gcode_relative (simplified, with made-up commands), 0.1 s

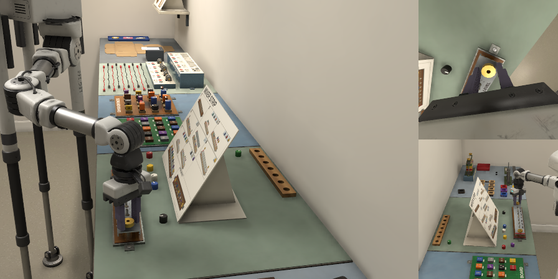R 799 -301 56, 0 0 -100, -11 -99 0, 36. Base. Camera 1445 -987 670, -48 79 -39, 84 54 4

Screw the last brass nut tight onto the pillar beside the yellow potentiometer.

G91 G1 X-0.2 Y0.4 Z-0.2 A0.2 B0.1 C12.5 S35.4
